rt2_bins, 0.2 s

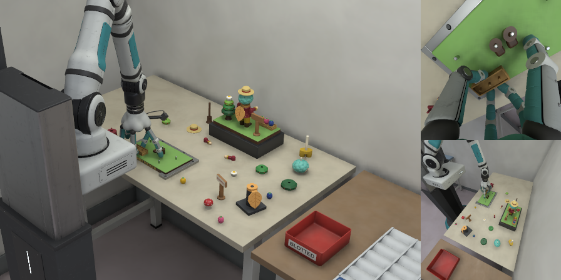R 407 178 31, 0 0 -100, -100 3 0, 27, tips 0 -23 146, 89 -29 145, 13 16 146, -12 17 146, -89 -29 145. Base. Camera -803 -1252 1176, 64 57 -51, 67 -74 2

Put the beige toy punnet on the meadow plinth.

0 128 128 127 128 128 128 214 128 121 131 128 128 128 129 133 130 127 133 130 128 128 128 128 128 128
